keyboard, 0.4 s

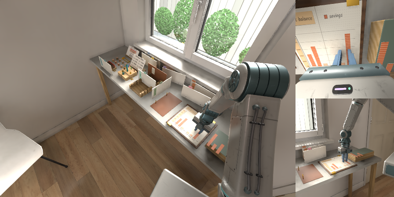R 313 754 413, -3 100 3, 67 4 -74, 19. Base. Camera 1541, 0 74 67, 100 0 0

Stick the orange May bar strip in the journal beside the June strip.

> d9 r37 s23
